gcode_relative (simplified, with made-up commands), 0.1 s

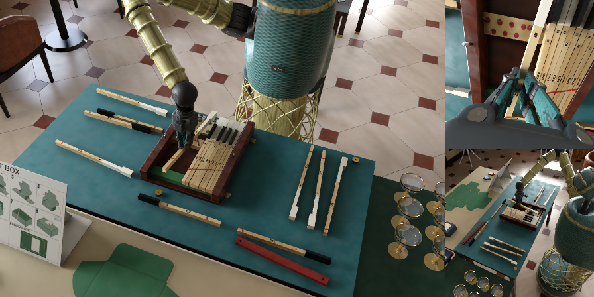R 639 -261 923, 5 -2 -100, 21 98 -1, 12. Base. Camera 1642 158 2050, -66 -18 -73, -28 96 2

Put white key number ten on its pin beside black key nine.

G91 G1 X-4.9 Y9.9 Z-3.0 A-0.1 B-0.1 C1.9 S0.4
